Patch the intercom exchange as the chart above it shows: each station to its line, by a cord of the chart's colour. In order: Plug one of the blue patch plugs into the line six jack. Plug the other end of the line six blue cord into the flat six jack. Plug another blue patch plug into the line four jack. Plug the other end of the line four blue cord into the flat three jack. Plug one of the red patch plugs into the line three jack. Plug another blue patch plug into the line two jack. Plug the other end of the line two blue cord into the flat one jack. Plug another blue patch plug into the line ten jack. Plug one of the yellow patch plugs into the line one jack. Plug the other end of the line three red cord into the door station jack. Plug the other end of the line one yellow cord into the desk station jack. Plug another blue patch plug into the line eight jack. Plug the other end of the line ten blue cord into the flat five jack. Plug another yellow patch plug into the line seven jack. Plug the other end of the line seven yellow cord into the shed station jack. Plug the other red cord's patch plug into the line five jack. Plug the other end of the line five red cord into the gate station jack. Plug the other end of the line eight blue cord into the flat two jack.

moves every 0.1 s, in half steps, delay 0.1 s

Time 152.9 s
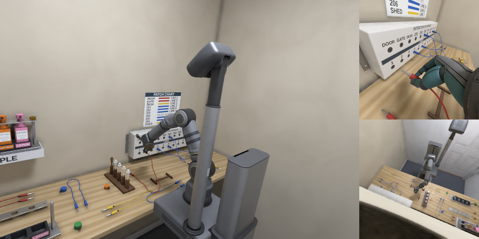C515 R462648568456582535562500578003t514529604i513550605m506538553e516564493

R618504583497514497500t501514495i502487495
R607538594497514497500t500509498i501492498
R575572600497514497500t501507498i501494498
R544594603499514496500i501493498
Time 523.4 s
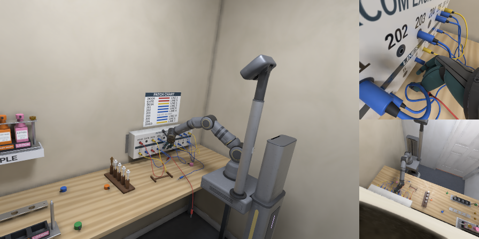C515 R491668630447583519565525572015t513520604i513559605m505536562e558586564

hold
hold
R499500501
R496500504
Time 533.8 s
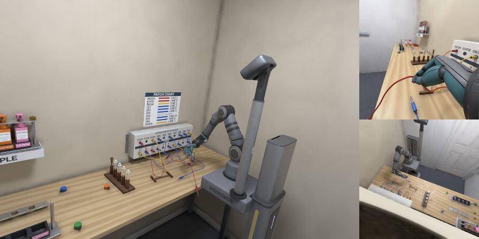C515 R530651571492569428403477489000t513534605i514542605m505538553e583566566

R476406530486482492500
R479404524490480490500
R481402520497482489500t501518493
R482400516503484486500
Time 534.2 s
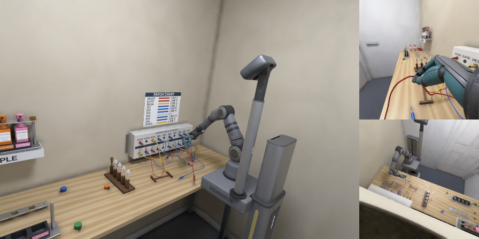C515 R527636576501562422404479482000t513535605i514542605m505538552e583567566

R483398512507488484500
R485398507512492484500
R486398503514494486500
R487396502518498487500
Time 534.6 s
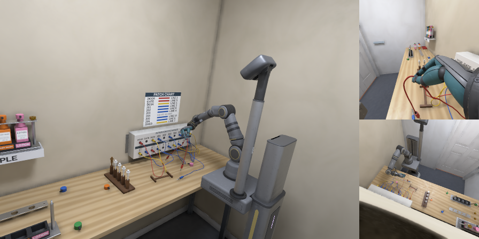C515 R525621578512564424404487474000t513536605i514543605m505538552e583565563

R489396497520500488500
R490396496522504491500
R493400496523506494500
R493408496521506498500
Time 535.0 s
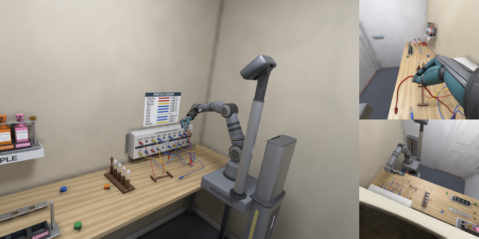C515 R523605578517570431404496473000t513536605i514543605m505538552e586561558

R494418497520506500500
R494428497517504503500
R496440499514504503500
R496450499511504503500
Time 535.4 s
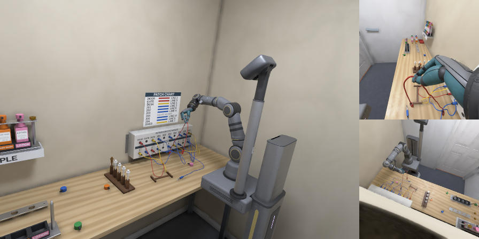C515 R522592578516578439403500476000t513536605i514543605m505538552e588559554

R497460500509504503500
R497470500509502503500
R500480500
R500490500
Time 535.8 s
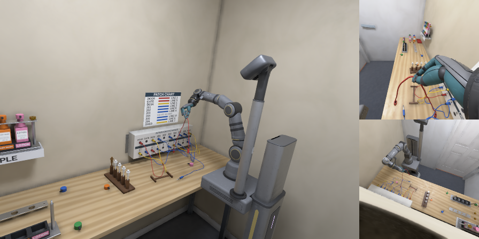C515 R521585578513581443403500478000t513536605i514543605m505538552e589558553

hold
hold
hold
hold
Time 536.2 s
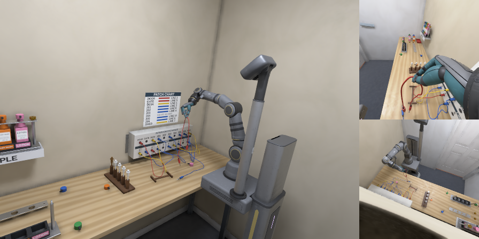C515 R521584578513582444403500478000t513536605i514543605m505538552e589558552

hold
hold
hold
hold
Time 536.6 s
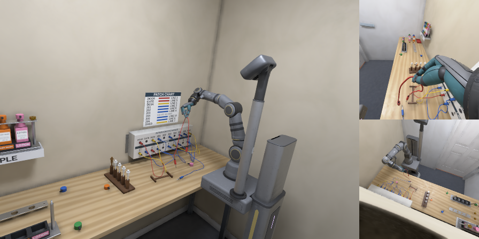C515 R521584578513582444403500478000t513536605i514543605m505538552e589558552

hold
hold
hold
hold
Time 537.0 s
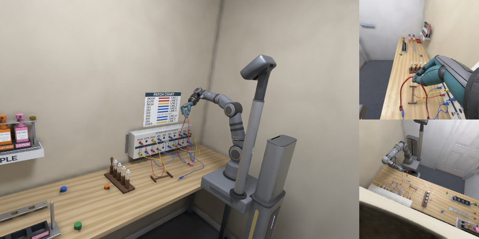C515 R521584578513582444403500478000t513536605i514543605m505538552e589558553

hold
hold
hold
hold
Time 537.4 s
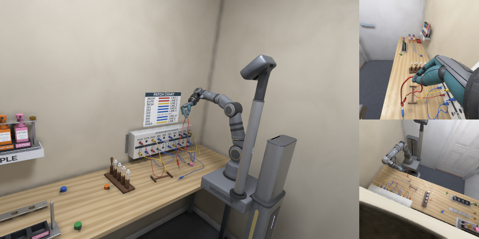C515 R521584578513582444403500478000t513536605i514543605m505538552e589558553

hold
hold
hold
hold
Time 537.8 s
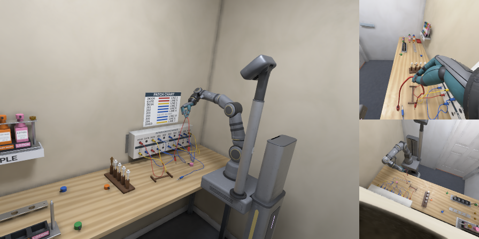C515 R521584578513582444403500478000t513536605i514543605m505538552e589558553

hold
hold
hold
hold
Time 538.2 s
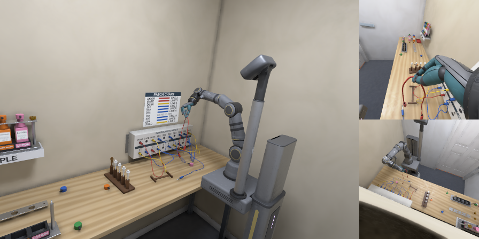C515 R521584578513582444403500478000t513536605i514543605m505538552e589558553

hold
hold
hold
hold
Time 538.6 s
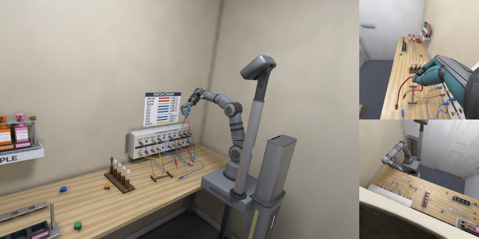C515 R521584578513582444403500478000t513536605i514543605m505538552e589558553

hold
hold
hold
hold
